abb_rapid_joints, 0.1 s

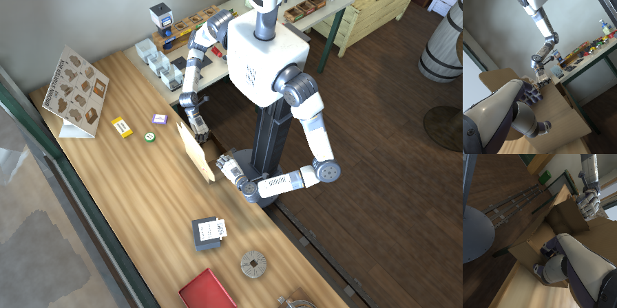R joints -10 44 -38 115 53 -47 -64, 288 -134 856, 21 1 -98, -4 100 0, 3, tips 16 39 123, 21 58 125, 4 57 124, -12 55 122, -27 56 109. L joints -4 42 -30 98 116 -63 -102, 305 107 925, -5 -62 -78, 7 78 -62, 50, tips 14 -14 124, 21 -78 126, 4 -80 125, -13 -80 122, -28 -82 109. Torso joints 882. Base. Camera 759 661 2244, -33 -39 -86, -77 63 2
T_ROB_R: MoveAbsJ [-10.0,44.2,-37.9,115.4,52.6,-46.8,-63.6], vmax, fine, tool0;
T_ROB_R: g_MoveTo 3.4;
T_ROB_R: Set_thumb [15.9,38.9,122.6];
T_ROB_R: Set_index [20.8,57.8,124.9];
T_ROB_R: Set_middle [4.1,56.7,123.7];
T_ROB_R: Set_ring [-12.1,55.0,121.6];
T_ROB_R: Set_little [-27.4,56.0,109.1];
T_ROB_L: MoveAbsJ [-4.4,41.7,-29.9,98.0,115.8,-63.1,-101.8], vmax, fine, tool0;
T_ROB_L: g_MoveTo 50.0;
T_ROB_L: Set_thumb [14.5,-14.3,124.4];
T_ROB_L: Set_index [21.1,-78.4,125.8];
T_ROB_L: Set_middle [4.1,-80.0,124.7];
T_ROB_L: Set_ring [-12.6,-79.9,121.9];
T_ROB_L: Set_little [-27.6,-81.5,109.2];
Set_torso [881.9];
Set_base [0.0,0.0,0.0];

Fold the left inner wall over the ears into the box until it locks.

T_ROB_R: MoveAbsJ [-9.8,43.7,-38.3,114.0,52.7,-46.7,-64.2], vmax, fine, tool0;
T_ROB_R: g_MoveTo 0.0;
T_ROB_R: Set_thumb [18.6,64.8,110.5];
T_ROB_R: Set_index [20.0,41.7,118.6];
T_ROB_R: Set_middle [4.9,51.7,121.4];
T_ROB_R: Set_ring [-11.7,51.5,120.2];
T_ROB_R: Set_little [-27.5,56.6,109.1];
T_ROB_L: MoveAbsJ [-2.6,39.7,-33.3,97.8,110.0,-59.9,-98.7], vmax, fine, tool0;
T_ROB_L: g_MoveTo 50.3;
T_ROB_L: Set_index [21.1,-79.6,124.9];
T_ROB_L: Set_middle [4.1,-79.0,124.7];
T_ROB_L: Set_ring [-12.5,-80.0,121.9];
T_ROB_L: Set_little [-27.4,-81.8,109.1];
Set_base [-0.1,0.0,0.0];
